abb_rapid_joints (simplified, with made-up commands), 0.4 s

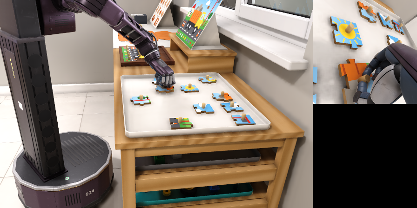R joints 71 113 -109 120 34 -61 110, 221 -544 758, 0 0 -100, 22 -97 0, 3, tips 15 27 90, 15 48 91, 6 36 60, -8 34 54, -18 33 48. Torso joints 557. Base. Camera -492 -1239 1161, 63 65 -43, 73 -69 2
MoveAbsJ [70.9,113.1,-108.5,119.9,33.7,-61.1,110.3], v10, fine, tool0;
g_MoveTo 2.6;
Set_thumb [14.6,26.9,89.8];
Set_index [15.4,47.8,90.9];
Set_middle [5.6,36.3,59.9];
Set_ring [-8.1,33.8,54.0];
Set_little [-17.9,32.9,48.4];
Set_torso [557.1];
Set_base [0.0,0.0,0.0];

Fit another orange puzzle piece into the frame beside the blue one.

MoveAbsJ [68.9,116.8,-98.8,128.1,37.4,-60.7,97.5], v150, fine, tool0;
g_MoveTo 0.0;
Set_thumb [15.2,30.3,88.6];
Set_index [16.4,44.2,89.6];
Set_middle [5.6,36.3,55.7];
Set_ring [-8.0,33.8,51.2];
Set_little [-16.9,32.7,46.1];
Set_base [-0.1,-0.1,0.0];
